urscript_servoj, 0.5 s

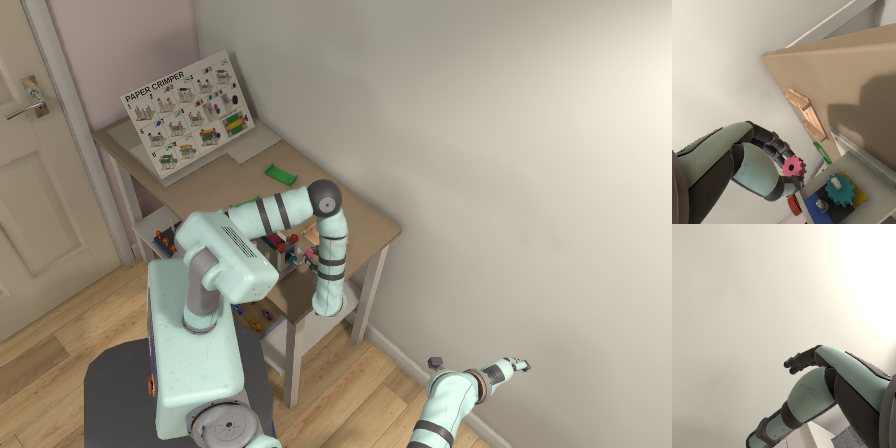R joints 107 81 -84 105 -140 51 -130, 648 -240 313, 47 7 -88, 87 13 48, 81, tips 13 -10 103, 18 89 104, 3 90 105. L joints 116 31 -136 115 139 -137 152, 386 301 90, -47 85 -24, -87 -49 1, 20, tips 13 -22 104, 20 -55 106, 5 -54 105. Torso joints 195. Base. Camera 93 -555 1363, 24 58 -78, 96 -28 9
servoj([1.8676, 1.4101, -1.4590, 1.8300, -2.4365, 0.8819, -2.2761]) # right
rq_move(0) # right
set_thumb([0.013, -0.010, 0.103]) # right
set_index([0.018, 0.089, 0.104]) # right
set_middle([0.003, 0.090, 0.105]) # right
servoj([2.0319, 0.5334, -2.3769, 2.0014, 2.4277, -2.3950, 2.6585]) # left
rq_move(193) # left
set_thumb([0.013, -0.022, 0.104]) # left
set_index([0.020, -0.055, 0.106]) # left
set_middle([0.005, -0.054, 0.105]) # left
set_torso([0.195])
set_base([0.000, 0.000, 0.0000])

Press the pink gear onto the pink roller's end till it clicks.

servoj([1.8674, 1.4078, -1.4592, 1.8290, -2.4376, 0.8820, -2.2751]) # right
servoj([2.0367, 0.3220, -2.4778, 1.9820, 2.5744, -2.3259, 2.6483]) # left
rq_move(239) # left
set_thumb([0.015, -0.035, 0.101]) # left
set_index([0.019, -0.047, 0.103]) # left
set_middle([0.005, -0.049, 0.104]) # left
set_base([0.000, 0.000, -0.0003])
